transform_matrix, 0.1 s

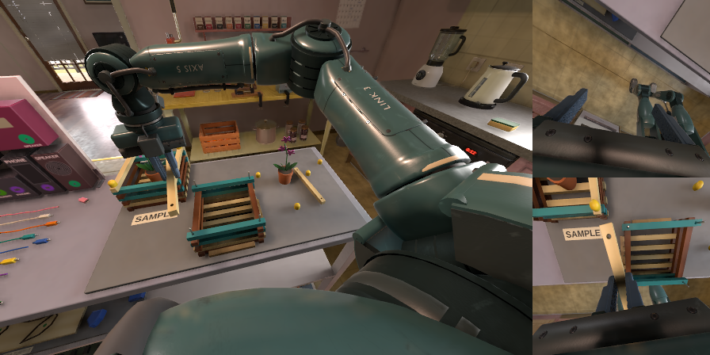R 479 -13 240, 0 0 -100, -14 -99 0, 15. L 297 358 190, -1 0 -100, -1 -100 0, 110. Base. Head -31 43. Camera 100 -43 513, 62 -38 -68, -52 -85 0
right matrix: 0.990 -0.141 0.001 0.479 -0.141 -0.990 0.004 -0.013 0.000 -0.004 -1.000 0.240; gripper: 0.015
left matrix: 1.000 -0.005 -0.007 0.297 -0.005 -1.000 0.001 0.358 -0.007 0.000 -1.000 0.190; gripper: 0.110
base: 0.000 0.000 0.000
head: -0.548 0.750

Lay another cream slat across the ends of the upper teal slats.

right matrix: 0.963 -0.270 -0.001 0.483 -0.270 -0.963 -0.001 -0.031 -0.001 0.001 -1.000 0.225; gripper: 0.000
left matrix: 1.000 -0.005 -0.008 0.297 -0.005 -1.000 0.001 0.358 -0.008 -0.001 -1.000 0.190
head: -0.550 0.750
